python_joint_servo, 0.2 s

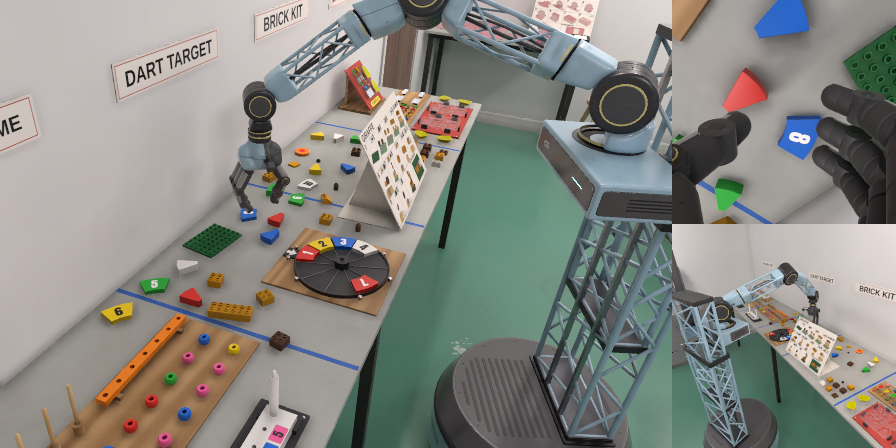R joints 25 69 31 68 -37 52 -10, 885 -133 79, 0 0 -100, 93 37 0, 56, tips 0 -41 176, 30 39 178, 0 39 178, -30 39 178. Torso joints 633. Base. Camera 706 1174 826, -2 -85 -53, -100 -1 6
arm.servo_j([0.444, 1.205, 0.538, 1.193, -0.646, 0.909, -0.179])
arm.gripper.move(0.056)
arm.move_thumb(0.000, -0.041, 0.176)
arm.move_index(0.030, 0.039, 0.178)
arm.move_middle(0.000, 0.039, 0.178)
arm.move_ring(-0.030, 0.039, 0.178)
torso.move(0.633)
base.move(0.000, 0.000, 0.000)

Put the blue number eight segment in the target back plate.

arm.servo_j([0.417, 1.283, 0.499, 1.010, -0.591, 0.967, -0.074])
arm.gripper.move(0.057)
arm.move_index(0.030, 0.039, 0.179)
